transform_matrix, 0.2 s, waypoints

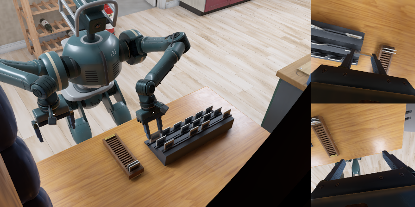R 394 -326 1005, 0 0 -100, 0 -100 0, 110. L 526 23 910, 34 1 -94, 1 -100 -1, 49. Base. Camera 1162 -457 1772, -60 45 -66, 58 82 3
right matrix: 1.000 -0.001 0.000 0.394 -0.001 -1.000 -0.001 -0.326 0.000 0.001 -1.000 1.005; gripper: 0.110
left matrix: 0.942 0.009 0.337 0.526 0.006 -1.000 0.009 0.023 0.337 -0.006 -0.942 0.910; gripper: 0.049
base: 0.000 0.000 0.000

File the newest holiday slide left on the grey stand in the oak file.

right matrix: 1.000 0.000 0.000 0.394 0.000 -1.000 0.000 -0.326 0.000 0.000 -1.000 1.005
left matrix: 0.940 0.007 0.340 0.531 0.006 -1.000 0.004 -0.032 0.340 -0.002 -0.940 0.898; gripper: 0.044
